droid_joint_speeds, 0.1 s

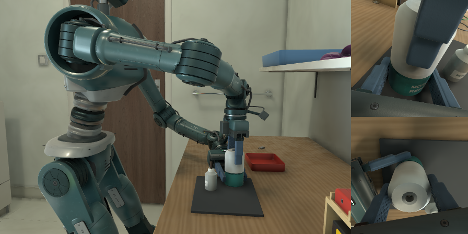R joints 80 19 -100 91 80 -77 -120, 447 -36 873, 0 0 -100, 25 -97 0, 56. L joints 22 25 -52 85 -80 32 -75, 446 -34 811, 26 -90 -33, -96 -28 0, 57. Torso joints 429. Base. Camera 376 -945 1129, -12 98 -14, 99 12 0

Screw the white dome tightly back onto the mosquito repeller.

[-0.15, 0.02, 0.20, -0.09, -0.04, -0.12, 2.12, 0.58, 0.00, 0.00, 0.00, 0.00, 0.00, 0.00, 0.00, 0.57, 0.000, 0.000, 0.000, 0.00]
